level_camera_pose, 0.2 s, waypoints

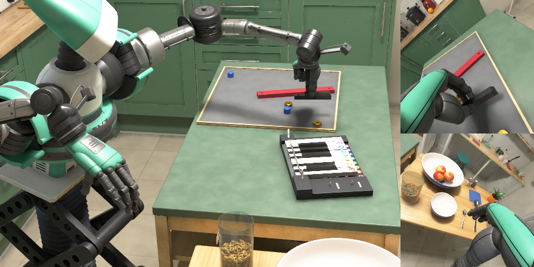R -207 696 1098, 1 100 0, 89 -1 -45, 96, tips 15 -12 123, 21 106 124, 4 106 125, -13 107 122, -28 104 102. L 300 825 1843, 2 100 2, -8 2 -100, 6, tips 15 -37 124, 24 -58 125, 6 -58 125, -10 -42 56, -22 -42 51. Base. Camera 915, -2 46 89, 100 4 0
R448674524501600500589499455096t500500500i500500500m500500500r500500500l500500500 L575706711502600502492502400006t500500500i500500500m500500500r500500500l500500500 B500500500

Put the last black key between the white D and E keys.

L573706694501600502494502400000t502485494i499508497m500507497l501500500
